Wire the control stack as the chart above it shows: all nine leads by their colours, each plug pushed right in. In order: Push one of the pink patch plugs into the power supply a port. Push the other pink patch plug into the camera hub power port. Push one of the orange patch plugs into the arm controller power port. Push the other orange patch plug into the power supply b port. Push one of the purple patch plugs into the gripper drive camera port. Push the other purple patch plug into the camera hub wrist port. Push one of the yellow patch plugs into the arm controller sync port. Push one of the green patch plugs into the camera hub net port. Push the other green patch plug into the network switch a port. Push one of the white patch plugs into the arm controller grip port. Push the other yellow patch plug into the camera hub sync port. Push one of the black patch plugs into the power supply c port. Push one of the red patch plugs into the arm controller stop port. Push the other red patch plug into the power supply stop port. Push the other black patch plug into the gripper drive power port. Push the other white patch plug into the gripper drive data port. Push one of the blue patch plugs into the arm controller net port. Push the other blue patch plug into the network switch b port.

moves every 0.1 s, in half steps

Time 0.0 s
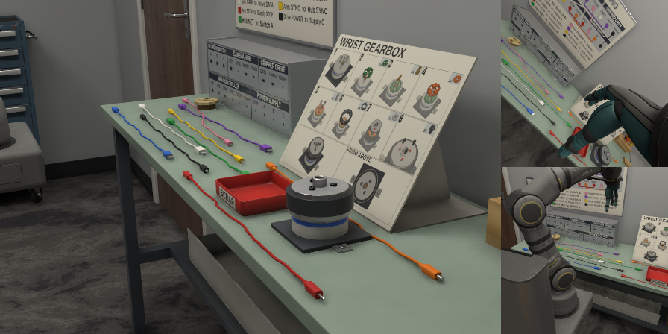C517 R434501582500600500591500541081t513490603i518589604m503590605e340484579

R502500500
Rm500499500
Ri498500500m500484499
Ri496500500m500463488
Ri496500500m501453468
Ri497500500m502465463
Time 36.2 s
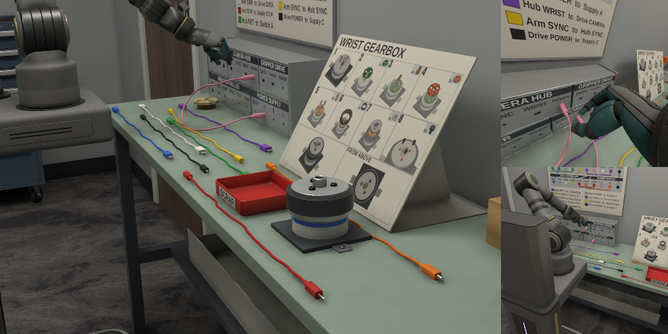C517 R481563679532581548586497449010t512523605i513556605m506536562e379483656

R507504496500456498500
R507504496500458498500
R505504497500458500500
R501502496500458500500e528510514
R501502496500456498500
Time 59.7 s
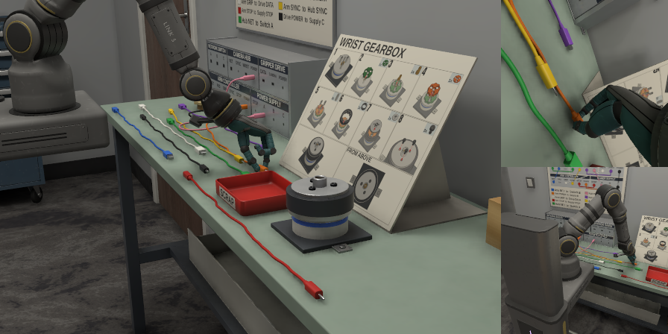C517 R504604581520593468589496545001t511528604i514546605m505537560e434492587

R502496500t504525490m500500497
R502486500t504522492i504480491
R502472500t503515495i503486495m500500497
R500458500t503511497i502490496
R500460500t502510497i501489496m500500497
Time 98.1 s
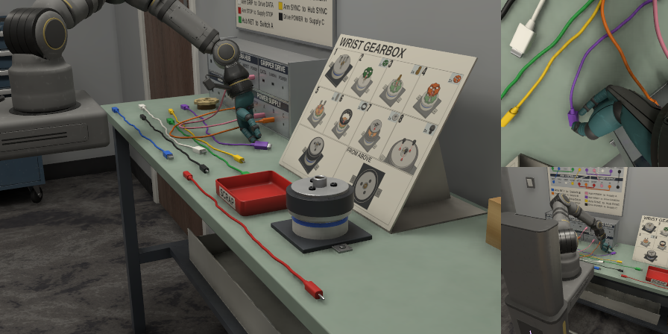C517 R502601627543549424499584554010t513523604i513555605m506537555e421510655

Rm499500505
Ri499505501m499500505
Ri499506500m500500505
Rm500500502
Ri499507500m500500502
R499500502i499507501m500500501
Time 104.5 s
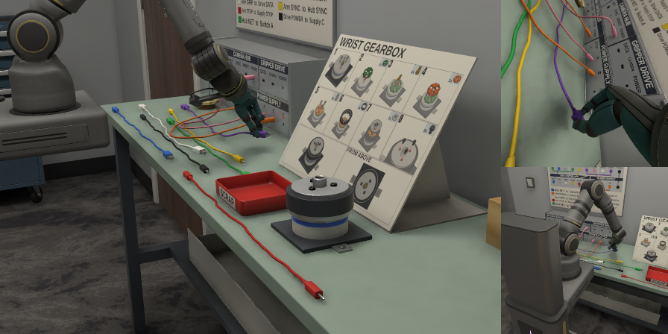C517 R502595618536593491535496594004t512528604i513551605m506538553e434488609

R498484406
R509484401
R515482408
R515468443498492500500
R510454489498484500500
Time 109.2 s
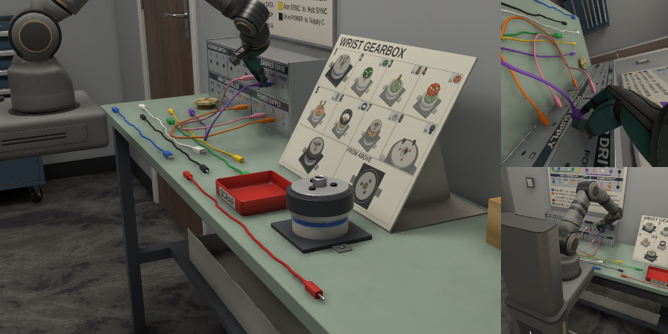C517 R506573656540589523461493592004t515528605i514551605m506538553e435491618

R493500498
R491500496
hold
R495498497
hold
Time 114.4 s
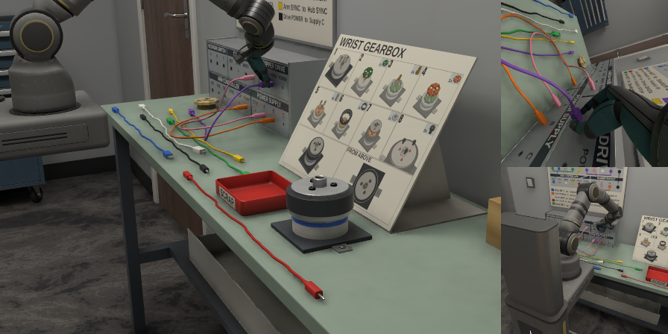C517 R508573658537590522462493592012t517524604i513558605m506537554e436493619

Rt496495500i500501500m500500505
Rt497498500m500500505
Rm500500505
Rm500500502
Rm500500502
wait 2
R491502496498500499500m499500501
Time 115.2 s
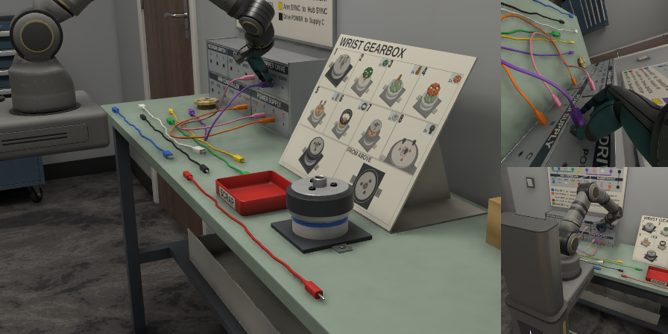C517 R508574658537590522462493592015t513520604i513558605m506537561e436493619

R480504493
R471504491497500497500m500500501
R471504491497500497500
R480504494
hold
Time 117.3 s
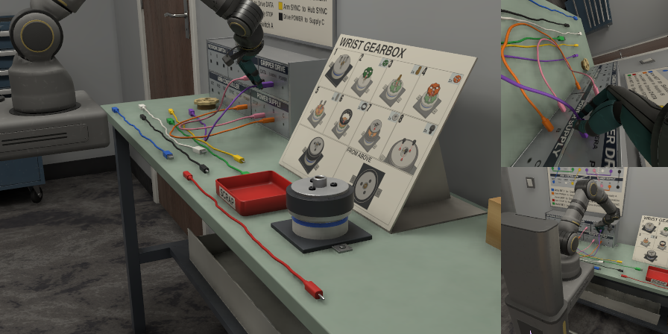C517 R503575656539590520462496592000t513529604i514545605m506537562e433489619

Rt501511497i502488496
R501498498m500500497
R503496495m500500497
hold
Rm500500497
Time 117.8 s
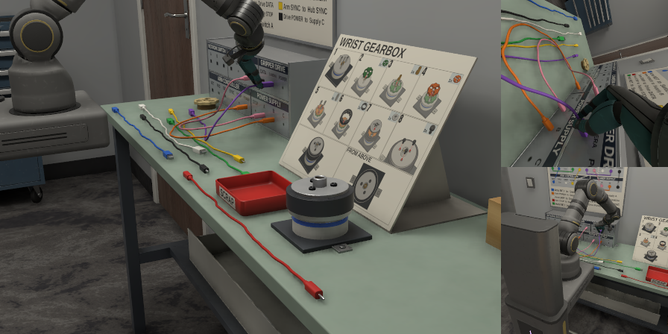C517 R503574656539590520462496592000t513529605i514544606m506537557e433489619

R506500499
R511500502t501512496i502488495m500500497
R513500503
R517500504m500500498
R519500504m500501498
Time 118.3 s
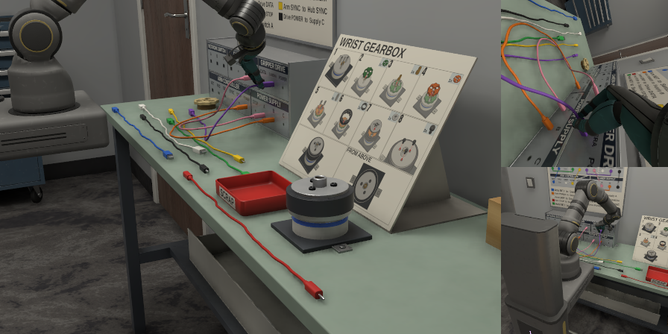C517 R504574656538590520461496592000t514529604i514544606m506537554e434490619

R521500503
hold
hold
hold
R504498499
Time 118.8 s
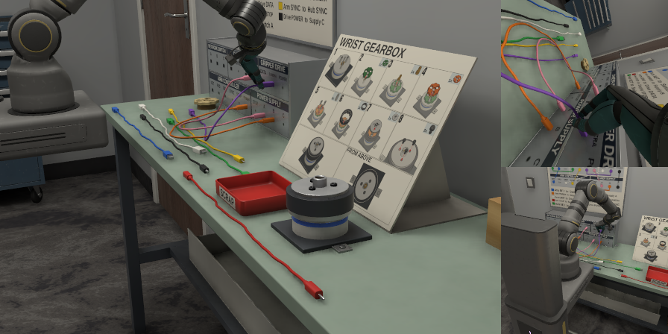C517 R504574656538590520461496592000t514530604i514544606m506538553e434491619

R493498496
R491498496
hold
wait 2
Rt502509497i502490496m500500501
R500498500t501501499i500499499m500499504
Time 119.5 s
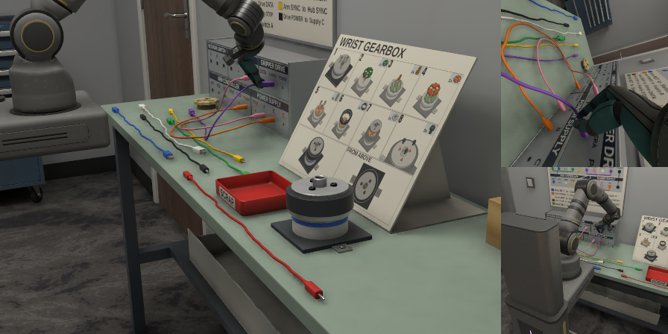C517 R503574656539590520462496592000t512530604i514544606m506538553e433489619

Rt501493500i499510500m500501506
Rt501491500i499514500m500499508
Rt500491501i499513500
R498494499t500495501i500507500
R490482494t500498500i500502500
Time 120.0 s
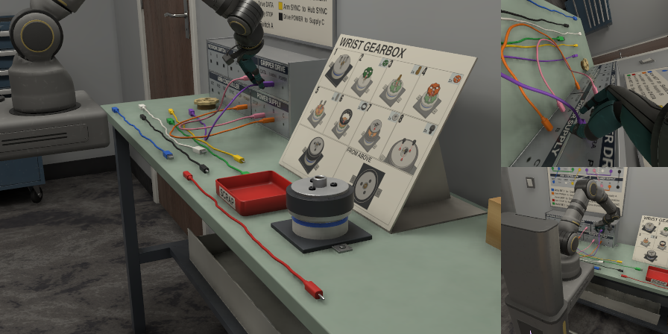C517 R503574656539590520462496592015t513520605i513558605m506536562e432489619

R481466490
R467456483
R454454478
R442454473
R438458474
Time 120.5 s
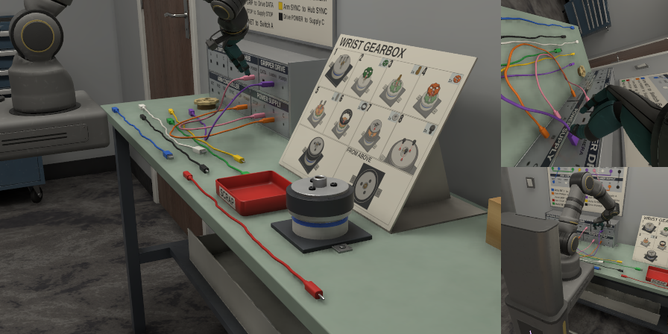C517 R493564651540590520462496592015t513520604i513558606m506536562e423481616

R457472482
R480486493
hold
hold
R490502519498512509500
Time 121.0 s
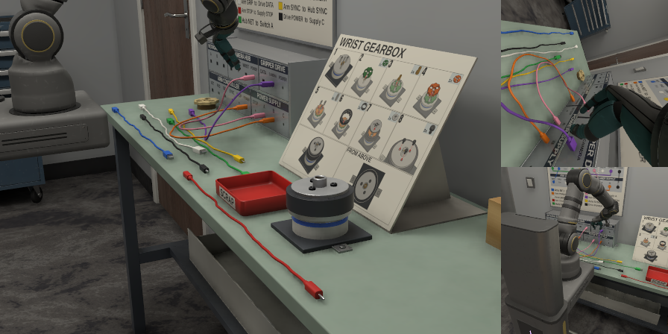C517 R489561650539590520462496593015t513520604i513558606m506536562e418477614

R481504540494526516500
R472506556493534522500
R473506558493536522500
R473506558497536521500
R473506558497536523500
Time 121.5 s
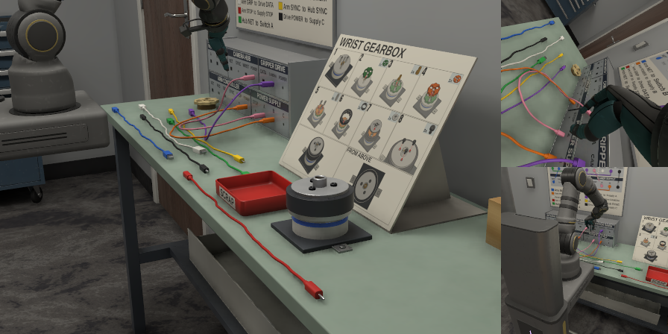C517 R483563662527596507489496599015t513520604i513558606m506536562e413475617

R473506558499536523500
R474506556499536523500
R474506556501534522500
R474508554503534522500
R474508556505536521500
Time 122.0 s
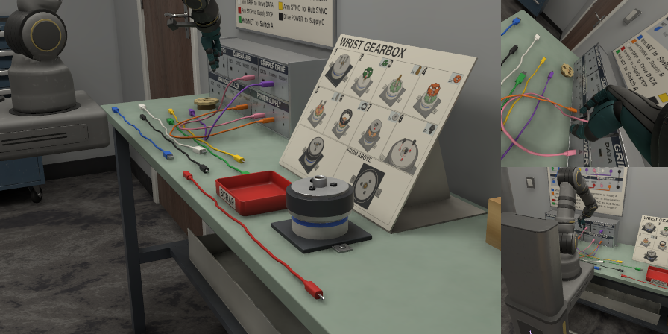C517 R476565675510599502518496598015t513520604i513558606m506536562e411475621

R474508554506536523500
R474506554508536523500
R473508552508534523500
R475512549509536520500
R476514547511536520500
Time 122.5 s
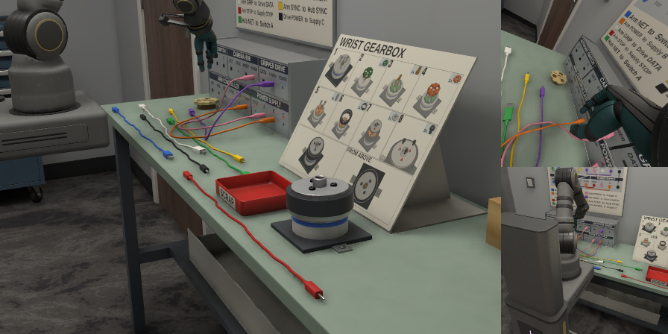C517 R469567688493600507546497589015t513520604i513558606m506536562e410476625

R479518542513536520500
R481522540513534520500
R482528535514534517500
R483532533514536517500
R486536526516536517500
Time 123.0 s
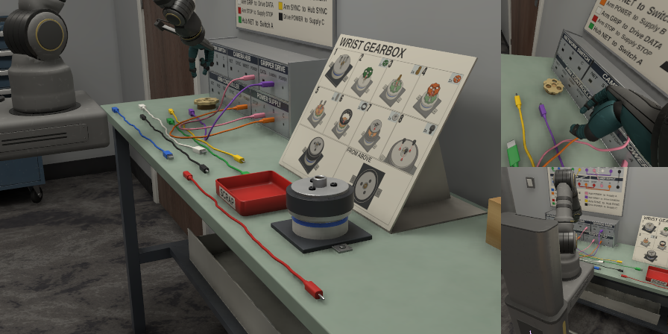C517 R464573697483596522569496572015t513520604i513558606m506536562e411478629

R487540524516536517500
R488544519518534514500
R488546517518536514500
R490546517519536512500
R490546517521536511500
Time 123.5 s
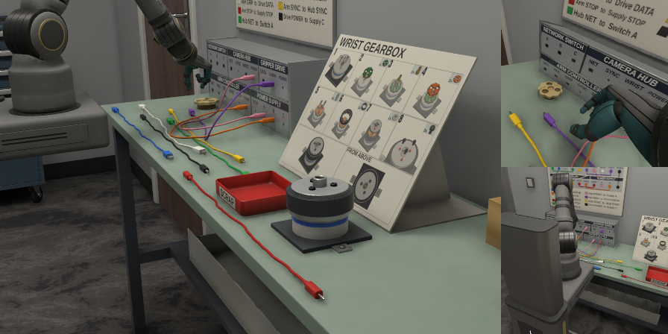C517 R461584703480590540587497549015t513520604i513558606m506536562e412482636

R492546516523536509500
R492546516520536507500
R493538512518530506500
R496526507513522503500
R499512502
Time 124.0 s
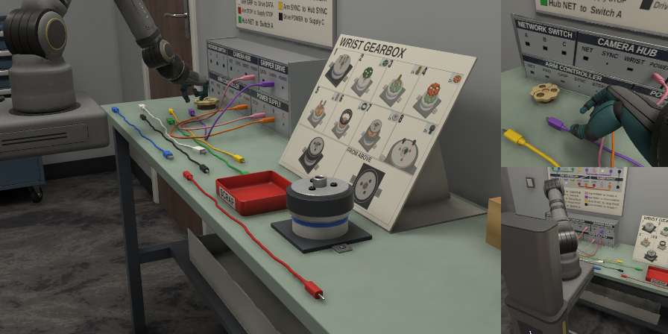C517 R459592706487582556596496528015t513520604i513558606m506536562e408489647

hold
R500500500
hold
hold
R494510520
R487524540500500502500
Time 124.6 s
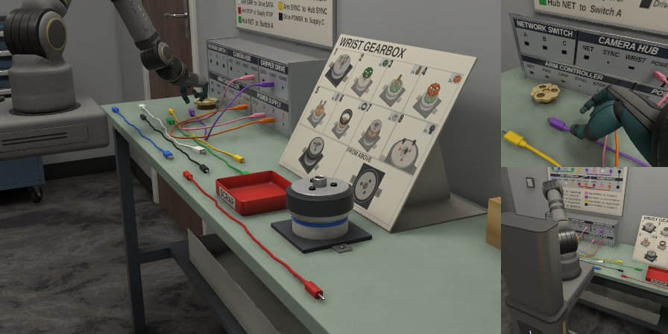C517 R459594708488582556596496527015t513520604i513558606m506536562e407490649

R482534552
R483536547
R489534531
R495530515
R503520503
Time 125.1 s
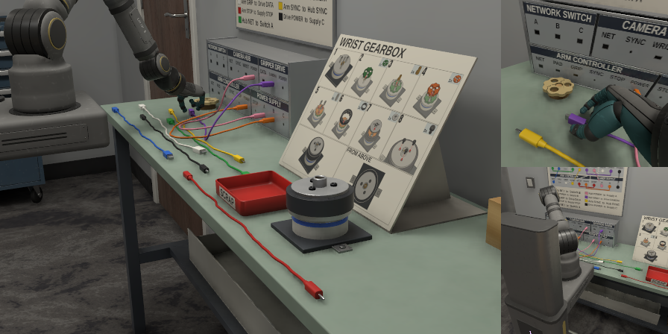C517 R456602717487582556596497527015t513520604i513558606m506536562e406498656

R509510502
R513502501
R515494501
R515490503
R516488500
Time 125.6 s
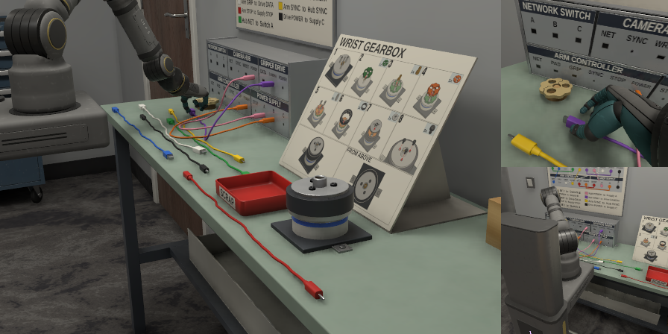C517 R458602717487582556596497527015t513520604i513558606m506536562e408499656

R517482486
R517472469
R518466457
R518464455
R514470464e504474474
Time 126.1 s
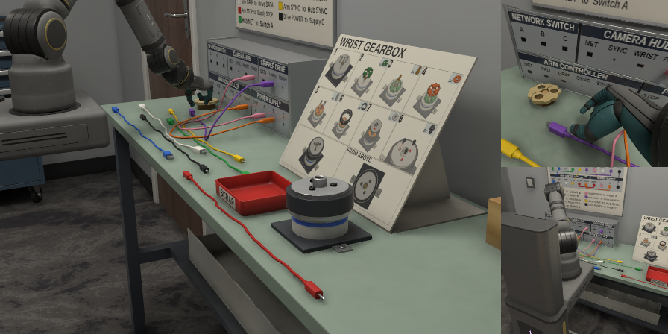C517 R462595710487582556596496527015t513520604i513558606m506536562e410494651

R510478473e500482484
hold
hold
hold
hold
R488508517
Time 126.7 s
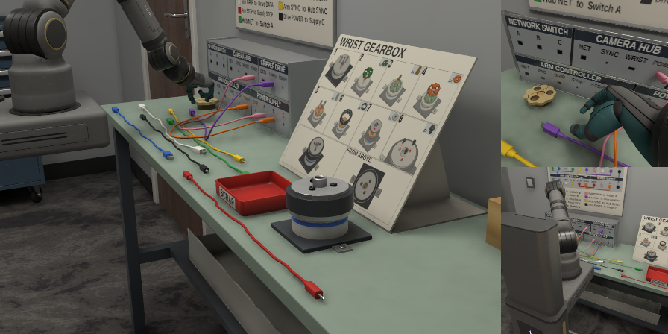C517 R463593708487582556596497527015t513520604i513558606m506536562e410491648

R473520535
R466530545
R469532540
R481534525
R492532510
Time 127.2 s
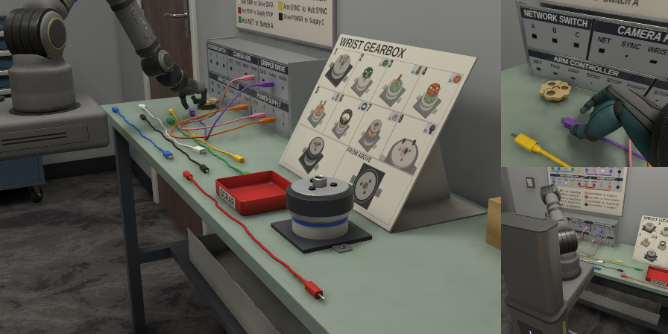C517 R457600716487582556596497527015t513520604i513558606m506536562e407497655

R502522501
R508508500
R513498501
R515492503
R517490504
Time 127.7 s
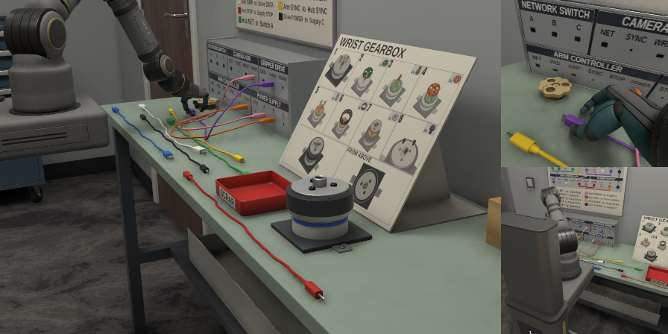C517 R459602717487582556596497527015t513520604i513558606m506536562e408499656

R517490504
R517492504
R517492504
R517494502
R514494499
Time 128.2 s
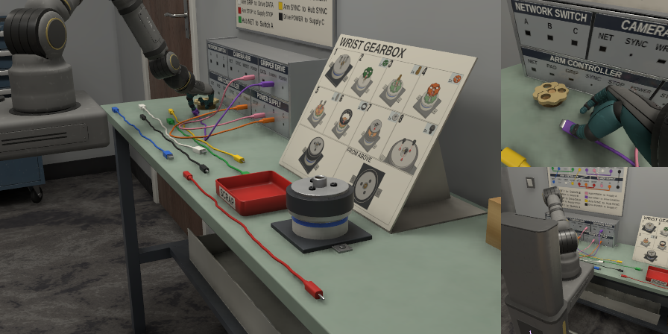C517 R462600718487582556596497527015t513520604i513558606m506536562e410499655

R509488486
R506478472
R503474460
R502472458
R502474458500498500500
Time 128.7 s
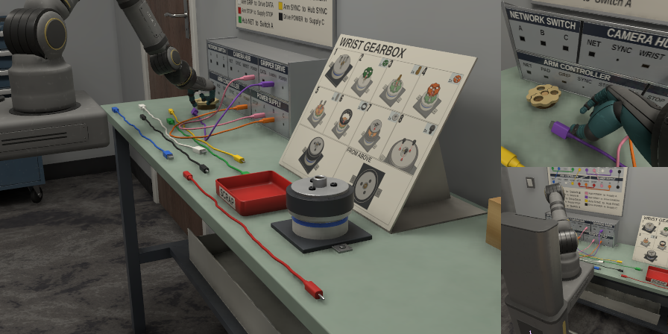C517 R463596712487582556596496527015t513520604i513558606m506536562e411495651

R503476460e497474478
R502484473e495484487
Re497492495
hold
hold
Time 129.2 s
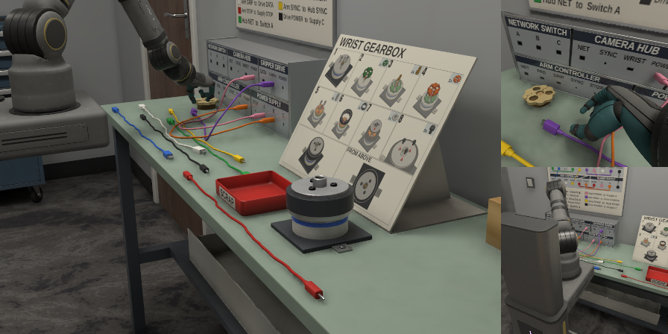C517 R464593707487582556596496528015t513520604i513558606m506536562e411491648

hold
hold
hold
hold
hold
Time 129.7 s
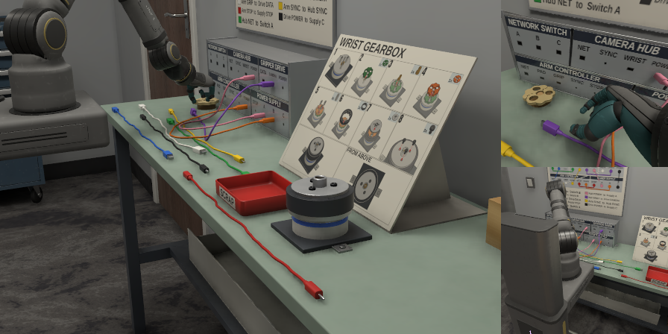C517 R464593707487582556596496528015t513520604i513558606m506536562e411491648

hold
hold
hold
R498500500501500498500t500501500i500499500
R481504509505500485500t500505500i500495500
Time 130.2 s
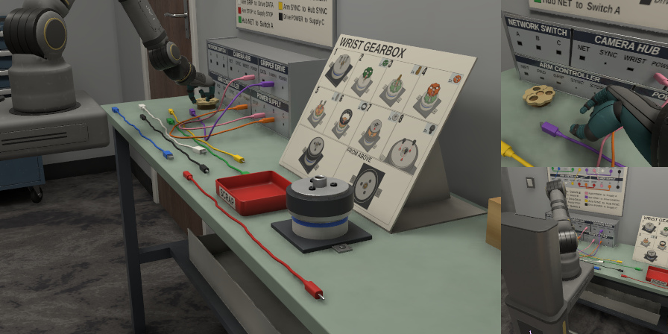C517 R464593707487582556596496528015t513520604i513558606m506536562e411491648

R463510515509502471500i500495500
R452512522511502460500t500501500i500498500
R450514522512502456500t500505499i500494498
R452516522512502456500t500501500i500499500
R453518519513502460500t500501500i500497500
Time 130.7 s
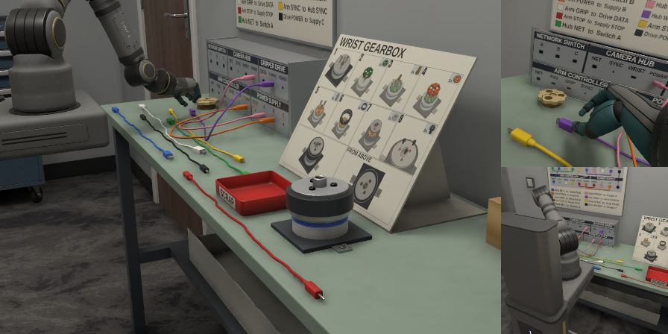C517 R454596712510577562591467526006t513526604i513552605m506536562e397499659

R466524514509502471500t500504499i501495499m500500499
R479528507506502482500t500500501i500501500m500500501
R494530501
R502526500e495530514
R511516502t500499500
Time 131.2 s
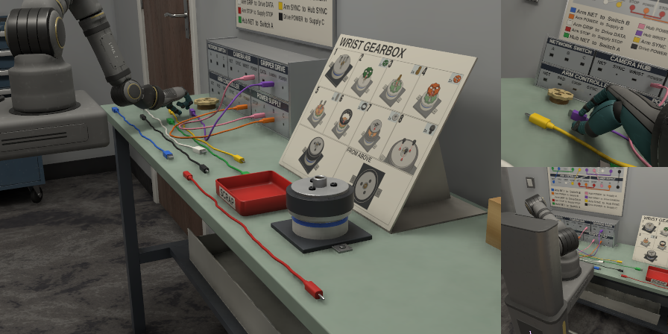C517 R450602714522572566585453523006t513526605i513552605m506536563e391509665

R517506504
R522500505
R524500505500500500500
R522500505t499499500
R522500505
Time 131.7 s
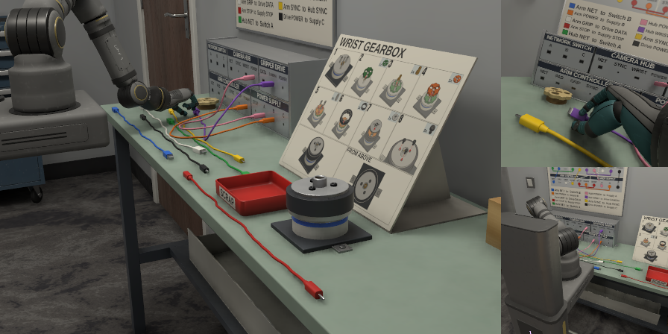C517 R454602716522572566585453523006t514526605i513553605m506537563e393511665

R521500503
R523500503t498499500
R524500505
R522500505
R519500504
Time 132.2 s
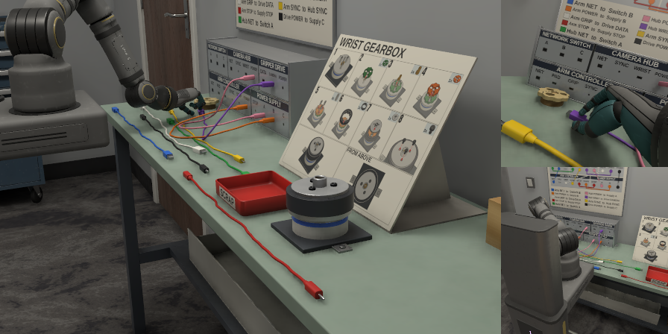C517 R459602717522572566585453523006t513526604i513553605m506537563e396512665

R515500503t498498500
hold
hold
hold
R506500501500510500500
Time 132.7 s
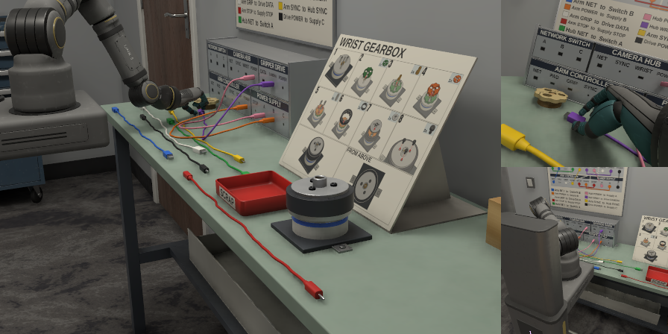C517 R461602717522572566585453523006t513526604i513553605m506537563e397513665

R511498502500518500500
R511498502500516500500
hold
Rt499499501
hold
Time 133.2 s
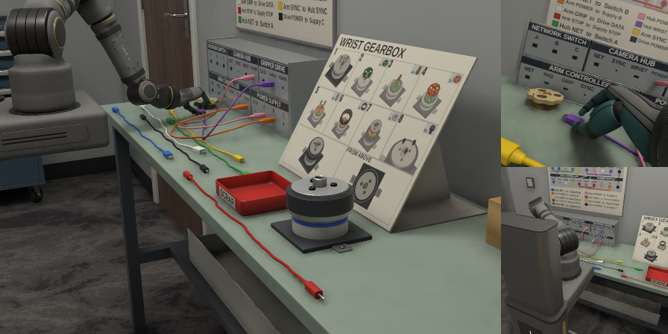C517 R462602718527572563587453516007t512525604i513553605m506537563e396513666

hold
hold
hold
R501500498499506513500
R501502498496510526500
